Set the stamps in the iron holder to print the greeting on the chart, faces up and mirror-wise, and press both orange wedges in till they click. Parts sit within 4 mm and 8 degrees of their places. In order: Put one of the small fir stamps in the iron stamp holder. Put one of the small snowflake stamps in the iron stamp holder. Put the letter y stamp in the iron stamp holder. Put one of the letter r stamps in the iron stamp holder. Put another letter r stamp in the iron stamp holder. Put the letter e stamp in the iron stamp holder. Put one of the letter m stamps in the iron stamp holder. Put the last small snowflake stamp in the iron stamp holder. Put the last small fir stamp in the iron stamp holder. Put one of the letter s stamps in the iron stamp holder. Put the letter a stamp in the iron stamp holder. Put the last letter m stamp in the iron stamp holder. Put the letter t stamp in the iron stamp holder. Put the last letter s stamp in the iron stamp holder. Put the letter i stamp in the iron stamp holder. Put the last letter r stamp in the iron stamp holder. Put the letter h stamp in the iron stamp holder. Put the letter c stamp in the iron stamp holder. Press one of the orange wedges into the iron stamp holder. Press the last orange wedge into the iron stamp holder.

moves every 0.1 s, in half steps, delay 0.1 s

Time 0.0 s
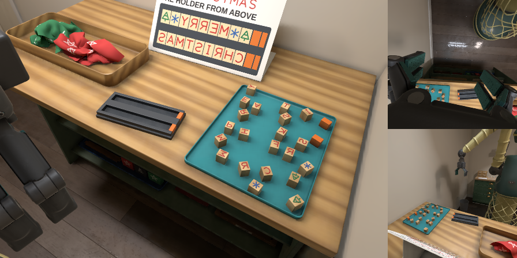C547 R462555285500600500427500568112e367428310

hold
B504500498
B513500493
B525500486
B536499480
B546499475
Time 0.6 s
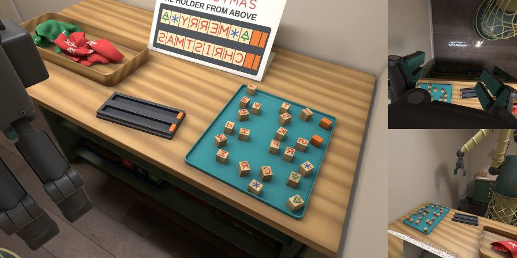C547 R469555285501600500430500571112e375428314

R502500498 B554499472
B560498468
B563498466
B562498468
R498500500 B559498469
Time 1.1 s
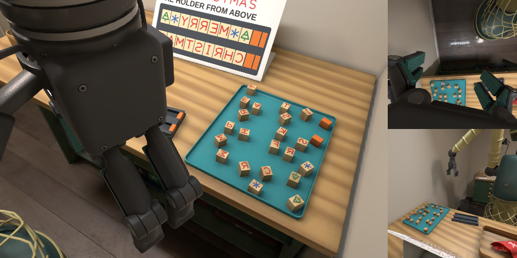C547 R493555285500600500439500579112e403428325

B553499473
B545499478
B535499481
R498498500 B523500488
B510500496
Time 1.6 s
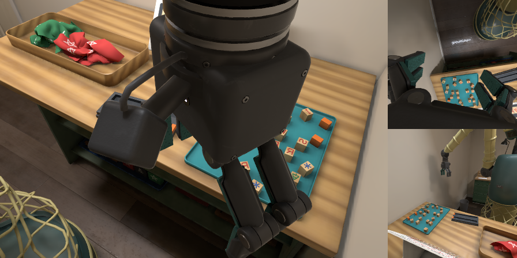C547 R509556284500600500445500584112e422428331

hold
R494496500
hold
hold
hold
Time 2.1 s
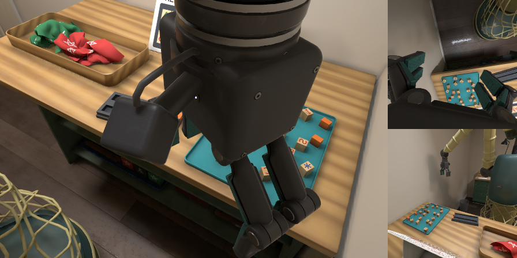C547 R509555285500600500446500584112e422428332

hold
hold
hold
R508498514
R518496530
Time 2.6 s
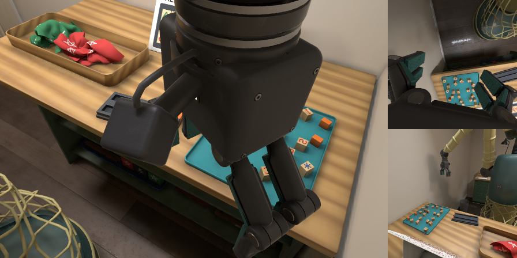C547 R509555285500600500446500584112e422428332

R532494550
R543492568e510522540
R555490587
R563490603e514514520
R565488605e518514512
